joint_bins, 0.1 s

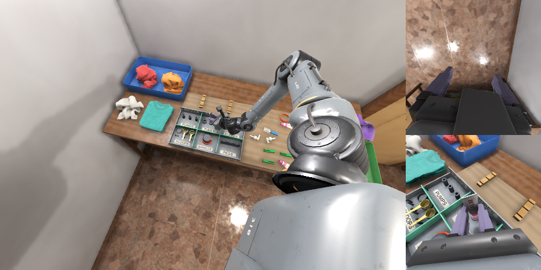R joints 44 73 -119 98 36 -43 -91, 380 -523 118, 68 -34 -64, -32 -94 16, 24. L joints -17 9 12 118 43 -107 39, 300 400 179, 0 0 -100, 100 0 0, 94. Torso joints 619. Base. Camera 190 -54 931, 21 -38 -90, -87 -48 0

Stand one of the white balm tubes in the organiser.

126 116 124 110 139 132 139 51 128 128 128 128 128 128 128 255 128 128 128 128
